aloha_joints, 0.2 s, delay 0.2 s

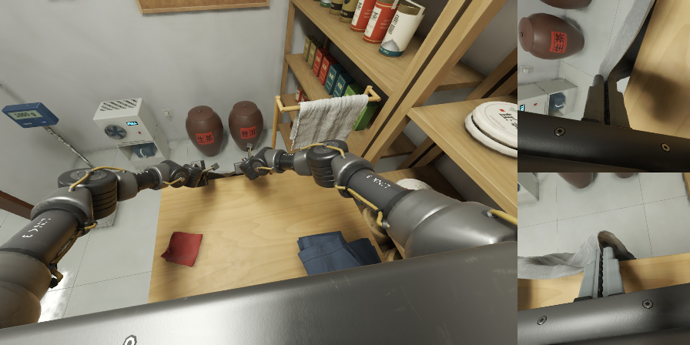R joints 62 1 -108 50 -20 -35 119, 691 -26 894, 66 11 -74, 12 -99 -4, 2. L joints 62 17 -110 58 -16 -28 31, 692 163 873, 63 -11 -77, -78 -5 -63, 3. Torso joints 937. Base. Head -9 54. Camera 122 -11 1623, 58 -9 -81, -15 -99 0
[1.082, 0.294, -1.913, 1.009, -0.277, -0.481, 0.550, 0.02, 1.076, 0.023, -1.877, 0.876, -0.356, -0.609, 2.075, 0.02, 0.937, 0.000, 0.000, 0.000, -0.149, 0.949]

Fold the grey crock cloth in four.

[1.063, 0.340, -1.916, 1.187, -0.324, -0.601, 0.601, 0.03, 1.036, 0.137, -1.845, 1.113, -0.390, -0.694, 2.130, 0.02, 0.938, 0.000, 0.000, 0.000, -0.151, 0.949]
